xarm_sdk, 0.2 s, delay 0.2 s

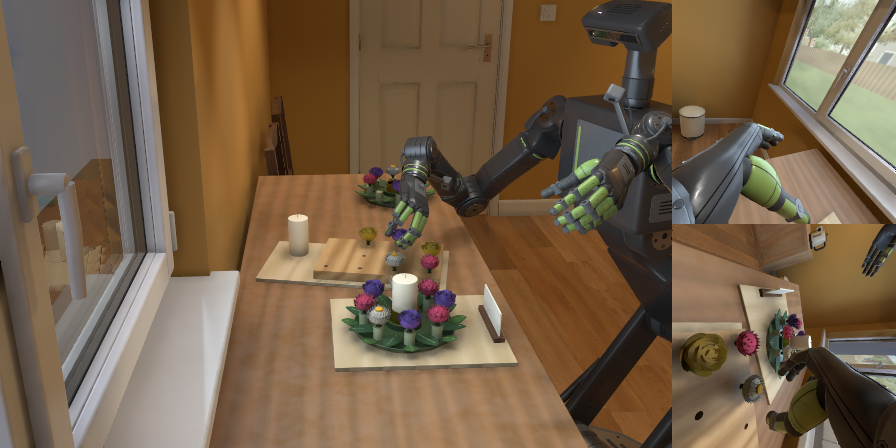R 504 -147 956, 61 2 -79, -3 100 0, 52, tips 15 13 125, 24 80 125, 6 80 125, -10 40 66, -21 39 60. L 441 331 1188, 78 -34 -53, -43 -90 -6, 96, tips 15 12 123, 21 -106 124, 4 -106 125, -13 -107 122, -28 -104 102. Base. Camera 1128 1278 1585, -30 -88 -36, -95 32 -1
right.set_servo_cartesian([504.4, -146.8, 955.5, 179.8, 37.9, -178.6])
right.set_gripper_position(462)
right.move_thumb(15.0, 12.8, 124.6)
right.move_index(23.9, 79.9, 125.3)
right.move_middle(6.1, 80.1, 125.3)
right.move_ring(-9.6, 40.2, 65.7)
right.move_little(-21.3, 38.9, 59.8)
left.set_servo_cartesian([441.2, 330.9, 1187.9, -173.3, -57.5, -31.4])
left.set_gripper_position(850)
left.move_thumb(15.0, 12.0, 123.1)
left.move_index(21.1, -105.6, 124.2)
left.move_middle(4.0, -106.2, 125.3)
left.move_ring(-12.6, -106.9, 121.5)
left.move_little(-28.2, -104.4, 102.2)
base.move(0.0, 0.0, 0.0)

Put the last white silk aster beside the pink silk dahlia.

right.set_servo_cartesian([502.0, -148.4, 925.5, 179.8, 37.9, -178.5])
right.set_gripper_position(465)
right.move_thumb(15.1, 12.4, 124.6)
right.move_index(23.9, 80.0, 125.3)
right.move_middle(6.0, 80.8, 125.3)
right.move_ring(-9.6, 40.2, 65.2)
right.move_little(-20.9, 39.3, 59.1)
left.set_servo_cartesian([441.4, 331.2, 1187.7, -173.1, -57.5, -31.5])
